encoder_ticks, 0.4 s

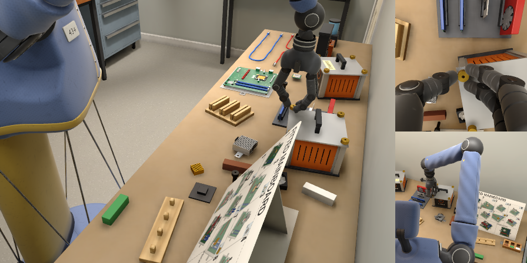R joints 127 14 -142 101 -43 28 -158, 795 -85 138, 0 0 -100, 87 -49 0, 10, tips 0 -17 176, 15 16 178, -15 16 177. Torso joints 649. Base. Camera 463 -979 662, 4 82 -57, 100 -4 1
3494,2203,436,3197,1555,2363,251,10,0,-17,176,15,16,178,-15,16,177,649,0,0,2048

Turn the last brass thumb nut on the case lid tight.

3454,2240,511,3187,1465,2336,670,0,0,-10,173,15,9,175,-15,10,176,649,0,0,2048
